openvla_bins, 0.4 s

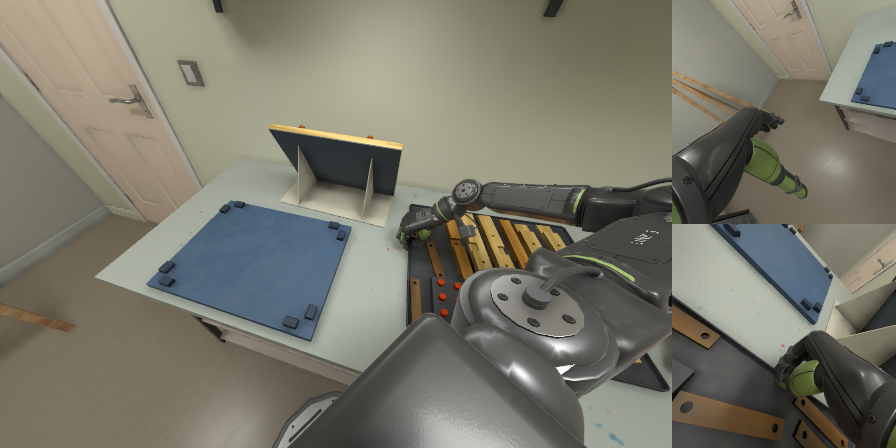R 223 67 683, 1 71 71, -98 -12 14, 0, tips 15 40 124, 21 52 125, 4 52 125, -12 51 121, -27 50 109. L -539 102 79, 0 71 71, 62 55 -55, 96, tips 15 12 123, 21 -106 124, 4 -106 125, -13 -107 122, -28 -104 102. Base. Head -38 45. Camera 549, 0 -71 -71

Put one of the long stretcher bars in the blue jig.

128 127 127 128 128 128 0 125 106 138 129 139 132 128 134 131 128 131 129 128 129 128 128 128 128 128 128 128 255 128 128 128 128 128 128 128 128 128 128 128 128 128 128 128 128 128 128 128 128
